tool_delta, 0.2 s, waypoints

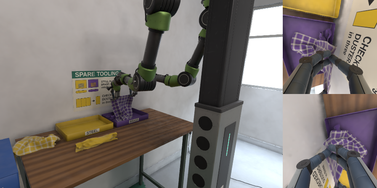R -76 313 1430, -34 92 19, 55 36 -75, 0, tips 0 -6 144, 12 4 146, -12 4 146. L -205 317 1311, -15 92 36, -65 -37 66, 0, tips 0 7 145, 12 -6 147, -12 -4 147. Base. Camera 1344, 1 21 98, 100 -4 0

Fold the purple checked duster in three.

R498498479498498501500t500524486i500481489m500481490 L499502478502498499500t500474484i500520489m500520489 B500500500
